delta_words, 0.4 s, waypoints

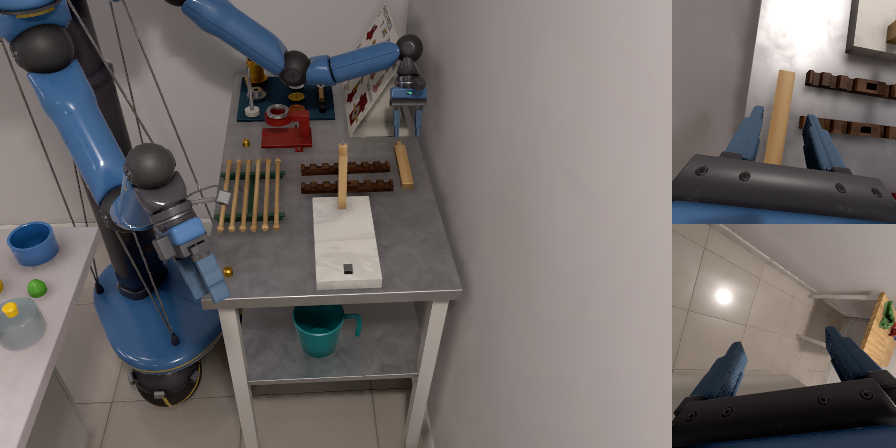R -202 712 626, 39 78 -48, 50 -62 -61, 94. L 207 865 1348, 1 88 -47, -100 0 -4, 48. Base. Camera 989, 1 67 74, 100 -1 0

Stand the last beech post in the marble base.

R down 43 tipaway 0 L down 48 near 1 B500500500
